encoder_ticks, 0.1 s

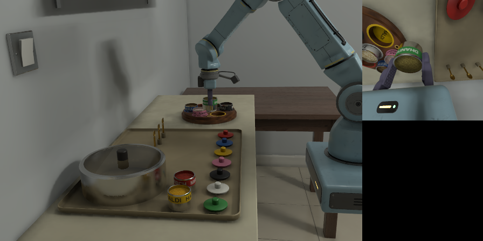R joints 17 30 -10 105 -6 53 -51, 512 -200 107, 1 1 -100, -11 99 1, 53. Torso joints 527. Base. Camera 369 1107 457, 18 -94 -30, -98 -18 -5
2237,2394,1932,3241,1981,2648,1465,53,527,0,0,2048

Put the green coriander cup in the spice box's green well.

2307,2424,1935,3185,1972,2677,1394,43,527,0,0,2048
